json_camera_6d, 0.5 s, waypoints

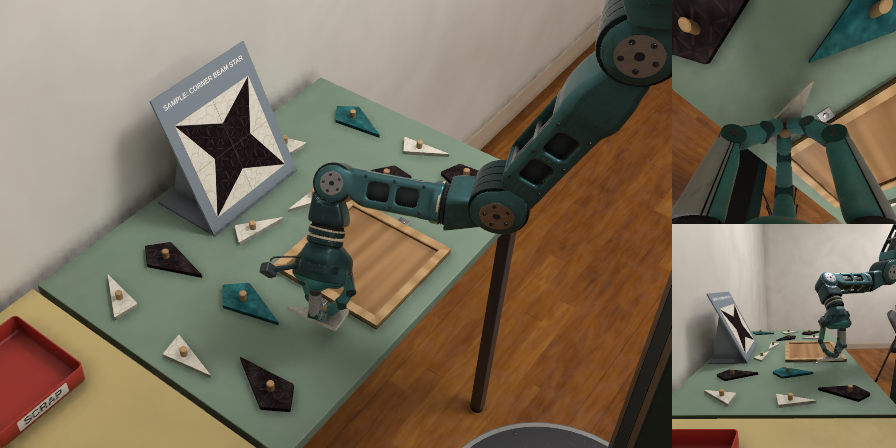R -22 147 1614, -1 72 70, 30 -66 69, 8, tips 0 -11 152, 11 6 151, -11 7 152. Base. Camera 1290, 0 -72 -69
{"arm": {"position": [-0.022, 0.147, 1.614], "rotation": [-0.953, -0.217, 0.213, 0.304, -0.661, 0.686], "gripper": 0.008, "thumb": [0.000, -0.011, 0.152], "index": [0.011, 0.006, 0.151], "middle": [-0.011, 0.007, 0.152]}, "base": [0.000, 0.000, 0.000]}

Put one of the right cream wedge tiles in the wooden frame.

{"arm": {"position": [-0.023, 0.135, 1.613], "rotation": [-0.969, -0.192, 0.156, 0.245, -0.668, 0.703], "gripper": 0.000, "thumb": [0.000, -0.002, 0.148], "index": [0.000, 0.001, 0.145], "middle": [-0.001, 0.001, 0.146]}, "base": [0.000, 0.000, 0.000]}
